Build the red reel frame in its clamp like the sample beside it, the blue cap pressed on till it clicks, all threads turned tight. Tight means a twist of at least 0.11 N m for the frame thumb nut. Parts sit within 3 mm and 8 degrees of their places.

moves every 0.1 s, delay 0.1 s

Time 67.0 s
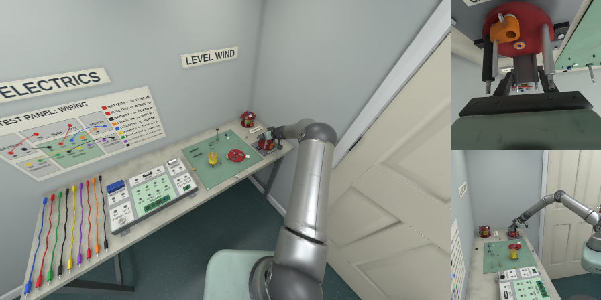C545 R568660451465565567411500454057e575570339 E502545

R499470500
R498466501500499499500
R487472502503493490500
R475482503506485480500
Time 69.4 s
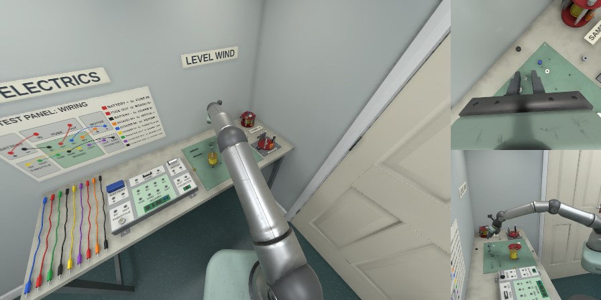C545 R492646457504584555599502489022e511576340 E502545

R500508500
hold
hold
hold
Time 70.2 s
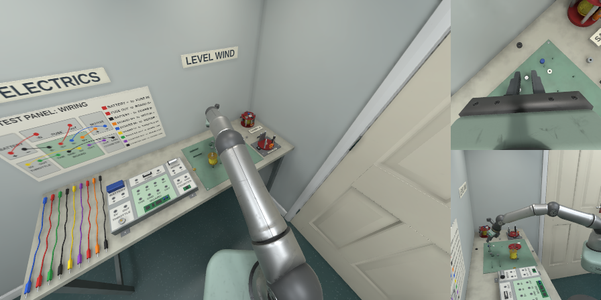C545 R491652457505584555600500491022e510579340 E502545

R500517500
R500511500
R500505500
hold
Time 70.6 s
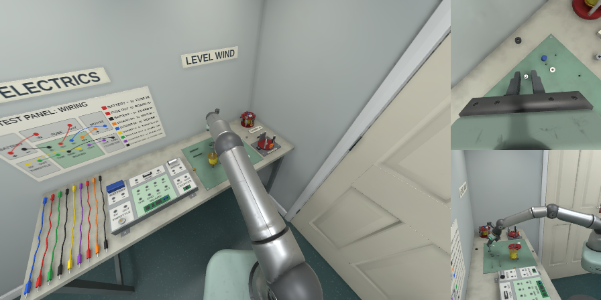C545 R491659457505584555600500491022e509582341 E502545

hold
hold
R500500500500500500478
hold
hold
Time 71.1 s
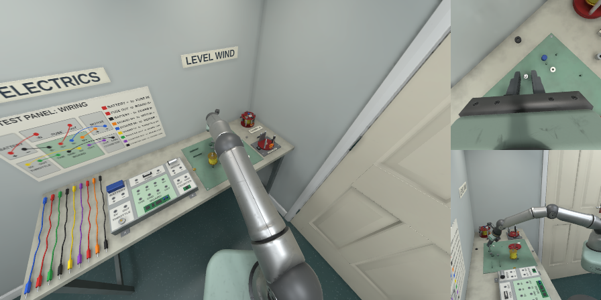C545 R491660457505584555600500491009e509582341 E502545

hold
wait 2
R500491500
R502480500
R510469497500502500500
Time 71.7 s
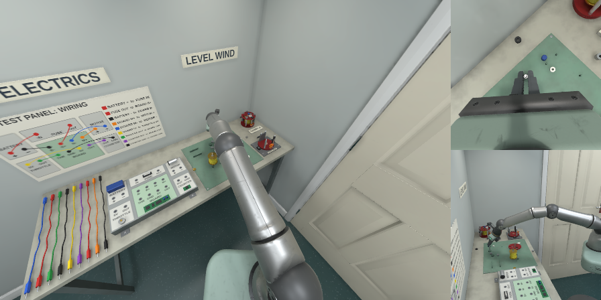C545 R491659457505584555600500491008e509582341 E502545

R522465494499504500500
R535468491499506500500
R545476488499507500500
R550483487498508500500
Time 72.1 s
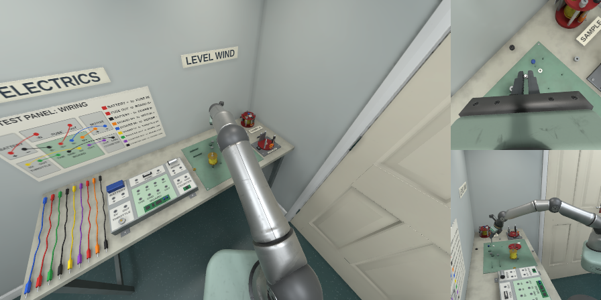C545 R500645455508584554599500486008e512570338 E502545

R552487486498509501500
R552491486499509500500
R552493486500509500500
R553496486500509500500
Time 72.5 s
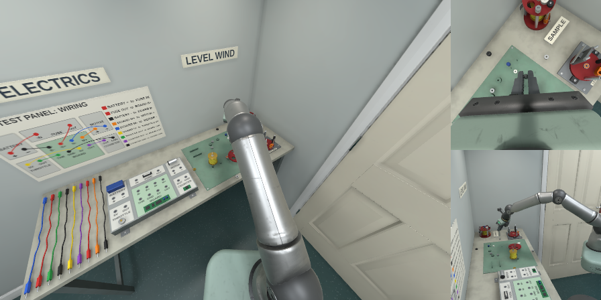C545 R525638448515585551596500472008e522557333 E502545

R553497486499509500500
R553499486499509499500
R553500486500509499500
R553503485500509500500
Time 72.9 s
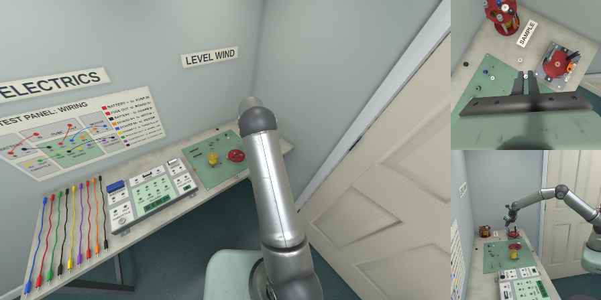C545 R549638442522585548591500459008e529552331 E502545

R552504486500509500500
R550508486500509499500
R547511487501508499500
R536516490501506499500
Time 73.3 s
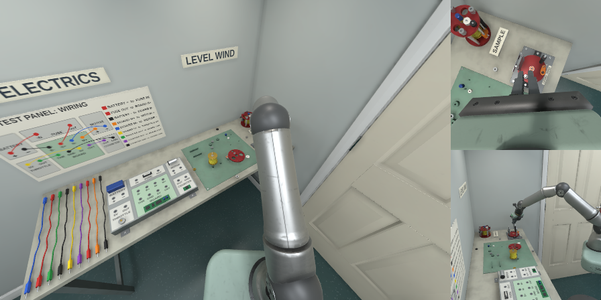C545 R572640436529585545585500447008e536550331 E502545

R525519494500504500500
R512518497
R503513499
R500507499
